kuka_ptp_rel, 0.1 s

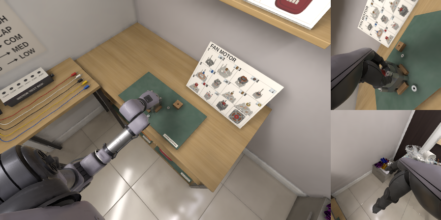R joints -3 7 135 -21 -100 67, 402 -362 246, 31 13 -94, 39 -92 -1, 96, tips 15 -12 123, 26 105 124, 5 106 125, -16 106 122, -40 102 103. L joints -11 13 113 -4 -55 -6, 449 377 104, 17 34 -92, -98 15 -13, 4, tips 15 -33 124, 22 -61 126, 5 -43 74, -11 -40 66, -27 -38 60. Torso joints 480. Base. Head 43 63. Camera 206 43 833, 33 31 -89, 68 -73 0

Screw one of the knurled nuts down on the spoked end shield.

L: PTP_REL {A1 -1.03, A2 6.05, A3 0.24, A4 12.25, A5 2.49, A6 -8.95}
L: GRIP(0.0)
L: SET_thumb({thumb_x 1.1, thumb_y -6.7, thumb_z -2.1})
L: SET_index({index_x 0.1, index_y 6.1, index_z -1.9})
L: SET_middle({middle_x 0.0, middle_y 0.0, middle_z -2.0})
L: SET_ring({ring_x 0.0, ring_y 0.0, ring_z -2.0})
L: SET_little({little_x 0.2, little_y -0.6, little_z -2.7})
